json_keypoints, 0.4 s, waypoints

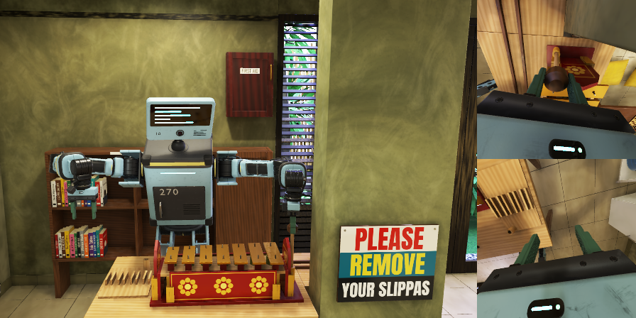R 480 -368 1013, 0 0 -100, 0 -100 0, 70. L 586 493 979, 0 0 -100, 99 -17 0, 41. Base. Camera 2189 156 1538, -98 7 -17, 7 100 1
{"right": {"points": [479.9, -367.7, 1132.8, 480.1, -323.0, 1012.8, 479.7, -412.7, 1012.9]}, "left": {"points": [586.6, 492.4, 1099.1, 616.4, 487.6, 979.0, 556.6, 498.0, 979.1]}, "base": [0.0, 0.0, 0.000]}

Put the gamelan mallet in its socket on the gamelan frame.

{"right": {"points": [480.6, -369.0, 1132.6, 480.4, -323.5, 1012.8, 479.8, -413.2, 1012.4]}, "left": {"points": [586.7, 492.8, 1061.1, 611.2, 488.8, 941.1, 562.2, 497.3, 941.1]}, "base": [0.0, -0.1, 0.000]}
